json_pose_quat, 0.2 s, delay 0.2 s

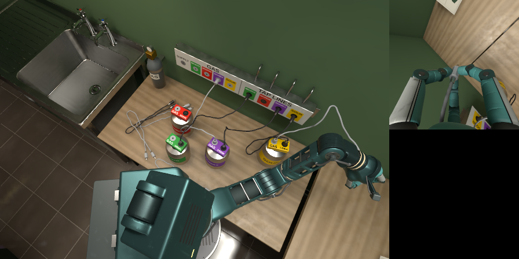R 671 79 500, 49 -17 -85, -73 45 -51, 12, tips 0 -13 149, 14 8 150, -12 7 149. Base. Camera 113 -41 1293, 1 41 -91, 100 -8 -2
{"arm": {"position": [0.671, 0.079, 0.500], "rotation": [0.176, -0.482, 0.833, -0.207], "gripper": 0.012, "thumb": [0.000, -0.013, 0.149], "index": [0.014, 0.008, 0.150], "middle": [-0.012, 0.007, 0.149]}, "base": [0.000, 0.000, 0.000]}

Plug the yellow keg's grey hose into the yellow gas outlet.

{"arm": {"position": [0.624, 0.058, 0.595], "rotation": [0.333, -0.415, 0.814, -0.234], "gripper": 0.036, "thumb": [0.000, 0.019, 0.125], "index": [-0.026, -0.015, 0.109], "middle": [0.027, -0.016, 0.108]}}
